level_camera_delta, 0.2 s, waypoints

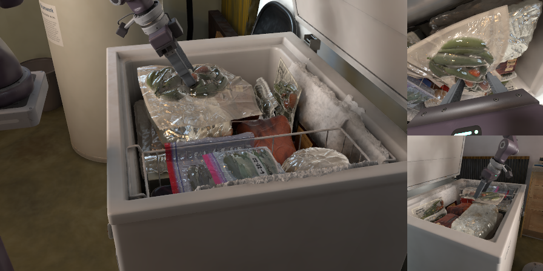R -46 438 955, 47 88 9, -10 -5 99, 62. Camera 1292, -1 55 84, 100 2 0

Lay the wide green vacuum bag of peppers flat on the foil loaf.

R502491500500500499491
